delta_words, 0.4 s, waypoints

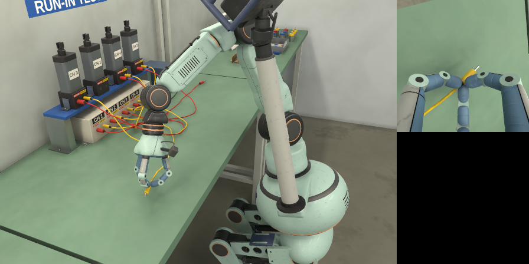R -155 588 763, -11 91 -41, -95 -22 -23, 6, tips 0 -11 132, 12 6 130, -8 6 132. Base. Camera 631, -1 48 88, 100 3 0

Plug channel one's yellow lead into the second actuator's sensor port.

R up 8 away 1 tipaway 0 close 4t500502499i500500500m503498498 B500500500
